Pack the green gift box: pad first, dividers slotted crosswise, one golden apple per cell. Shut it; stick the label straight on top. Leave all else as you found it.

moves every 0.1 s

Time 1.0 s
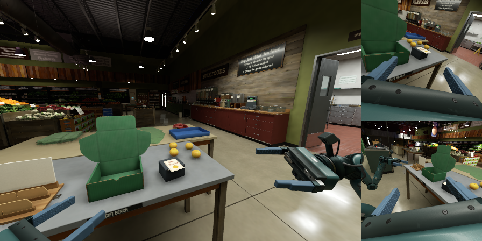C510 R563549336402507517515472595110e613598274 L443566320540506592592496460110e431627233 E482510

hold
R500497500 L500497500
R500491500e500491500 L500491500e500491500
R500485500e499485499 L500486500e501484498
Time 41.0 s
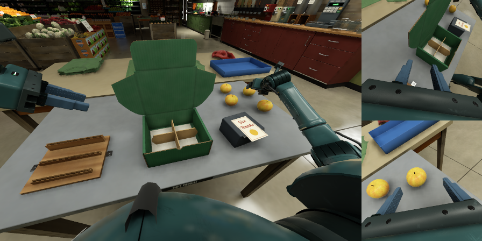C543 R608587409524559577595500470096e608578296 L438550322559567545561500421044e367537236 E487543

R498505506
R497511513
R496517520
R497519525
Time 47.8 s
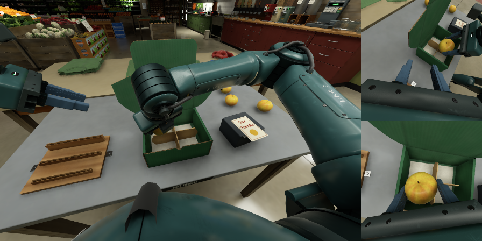C543 R484576325489587547582481554067e560529328 L438550322559567545561500421044e367536235 E487543

R492514533500499500500
R492518532
R493523527500499500500
R494526520
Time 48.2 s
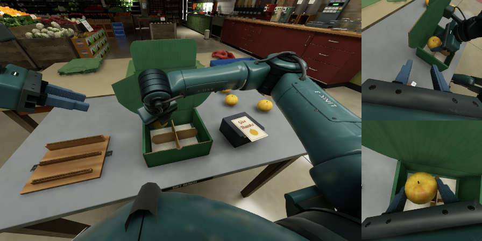C543 R481584339489588547581481555067e561534328 L438550322559567545561500421044e367536235 E487543

R496527511
R498526505
R500522501
R500517500
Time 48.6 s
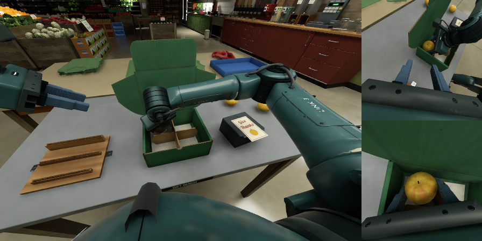C543 R480595342489588547581481555067e560541329 L438550322559567545561500421044e367536235 E487543

R500511499
R500506500
hold
hold
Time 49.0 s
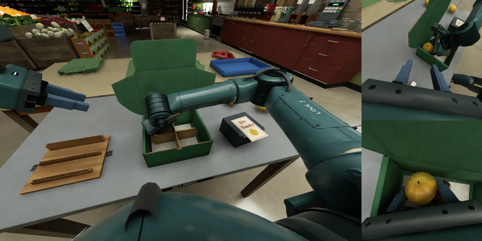C543 R480599342488588547581481556067e560542329 L438550322559567545561500421044e367536235 E487543

hold
hold
R500500500500500500510
R500500500500500500506
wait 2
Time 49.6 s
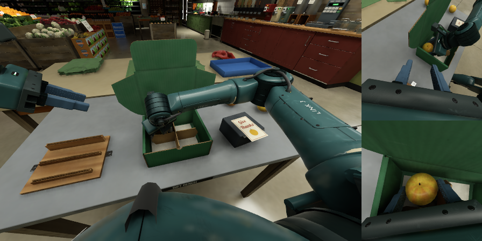C543 R479599342488588547581481555073e560542329 L438550322559567545561500421044e367536235 E487543

hold
R500496499e500495500
R500491499e500491500 Le500498499
R500482499
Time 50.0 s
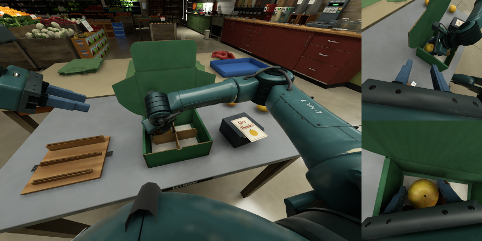C543 R480597342488588547581481555073e560541329 L438551322559567545561500421044e367536235 E487543

R501474498
R502466495
R505462494500500500523
R513467496500499502500
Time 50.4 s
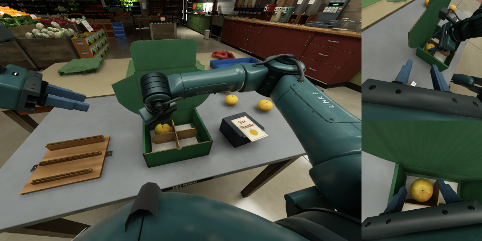C543 R481583340488587547581481555074e561534328 L438550322559567545561500421044e367535235 E487543

R523476499500498504500
R535488503500497505500 L500500500
R544497507500496506500
R549502509500496507500
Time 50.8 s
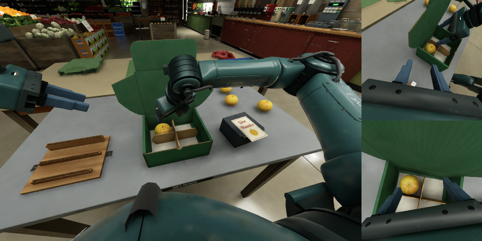C543 R495576341480586546580487559096e581533324 L438550322559567545561500421044e367535235 E487543

R550503510500496507500e567512469
R550502510500495507500e564511461
R550502509500496507500e559510455
R550503510501497507500e552510451
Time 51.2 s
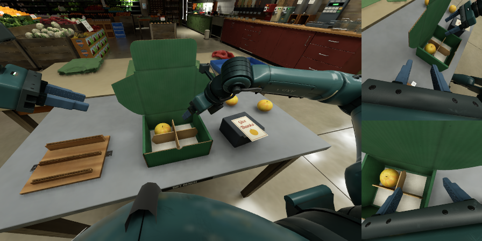C543 R517577345467583544576496564096e609538308 L438550322559567545561500421044e367535235 E487543

R550503512501497506500e543508450
R551503513501498505500 L500500500
R551503514502499504500
R550502515503500504500
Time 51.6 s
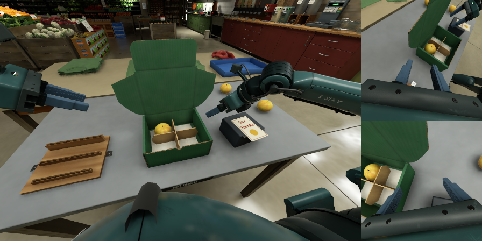C543 R539579351458579545574501567096e625541286 L438550322559567545561500421044e367535235 E487543

R550502515503500504500
R550502515503500504500
R550503515503500504500
R550503515503500504500
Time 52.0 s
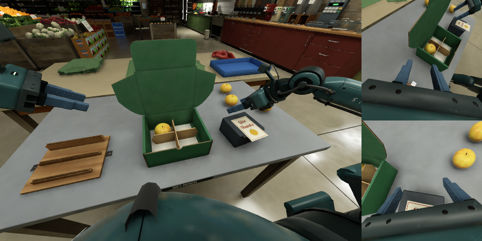C543 R561579358453574549574503567096e631541270 L438550322559567545561500421044e367535235 E487543

R550503514503500503500
R550504513503501503500
R551505512503503502500
R552506511504506501500e502503487 Le500500501
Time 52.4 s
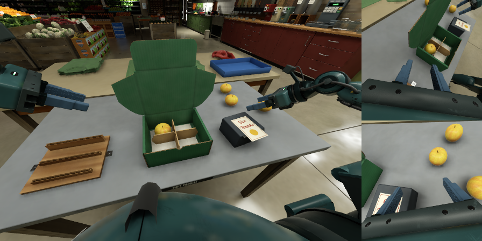C543 R583581364451569553576504565096e632541263 L438550322559567545561500421044e367535235 E487543

R552507509504508501500
R552506509504508501500
R553507508504508500500
R550507508504508500500
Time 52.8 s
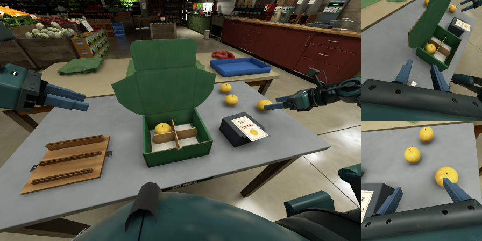C543 R606584368457565562583502556096e633542258 L438550322559567545561500421044e367535235 E487543

R546507508504507501500
R534505506503505501500
R521503504502504500500
R510501502
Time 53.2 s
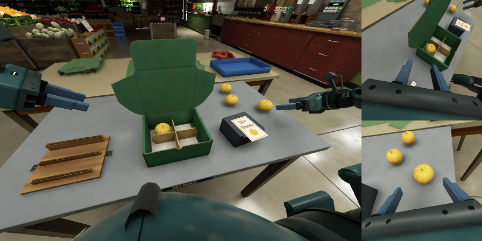C543 R621586370461562569587500549096e633542258 L438550322559567545561500421044e367535235 E487543

hold
R500500500
hold
hold
R498503504
